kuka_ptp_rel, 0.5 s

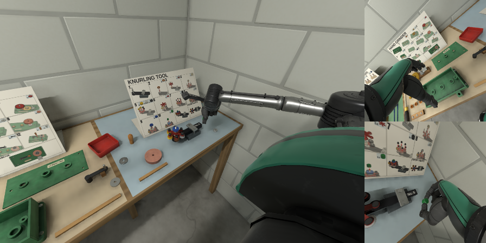R joints 47 88 -54 112 46 -73 83, 455 -488 960, 2 -3 -100, 63 -77 3, 4, tips 17 33 107, 18 58 108, 6 45 63, -11 43 56, -22 42 51. L joints 40 61 -14 130 58 -98 41, 439 264 1102, 0 0 -100, -100 0 0, 96, tips 15 12 123, 21 -106 124, 4 -106 125, -13 -107 122, -28 -104 102. Torso joints 298. Base. Head -38 34. Camera 101 -54 1367, 61 -50 -61, -61 -79 4

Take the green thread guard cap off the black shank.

R: PTP_REL {A1 -5.90, A2 -4.88, A3 -3.98, A4 -6.57, A5 -7.59, A6 3.72, A7 9.36}
R: GRIP(0.3)
